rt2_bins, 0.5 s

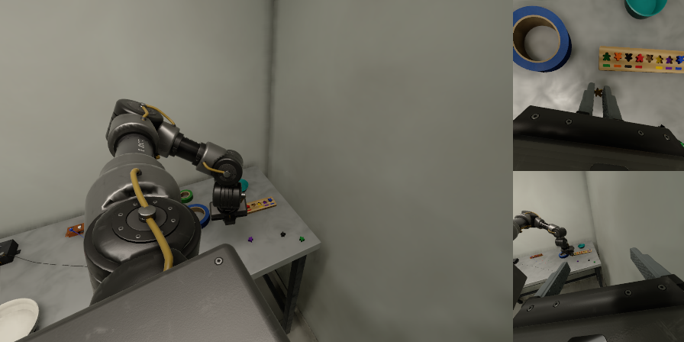R 421 -74 446, 28 94 -20, 96 -27 9, 110. L 296 598 51, 13 38 -92, 94 -34 0, 15. Camera 95 75 676, 41 69 -60, 86 -51 0

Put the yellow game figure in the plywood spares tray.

0 128 128 128 128 128 128 0 163 139 133 128 128 56 224
